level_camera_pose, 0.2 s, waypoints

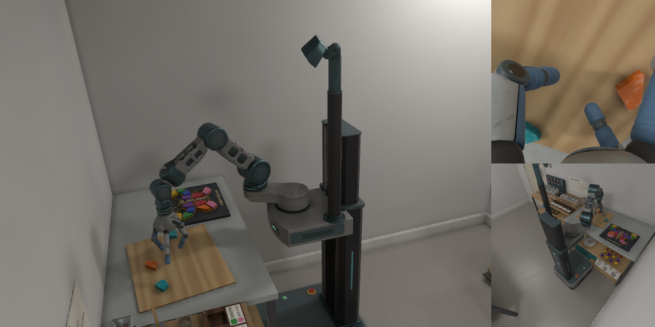R -387 976 1415, 0 100 1, -100 0 -7, 52, tips 0 -35 158, 124 0 138, 0 36 158, -124 0 138. Base. Camera 1042, -3 41 91, 100 8 0
R403744604500600501400500493052t500500500i500500500m500500500r500500500 B500500500

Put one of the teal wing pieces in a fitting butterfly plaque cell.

R402744588500600500404500473053t500499500r501500501
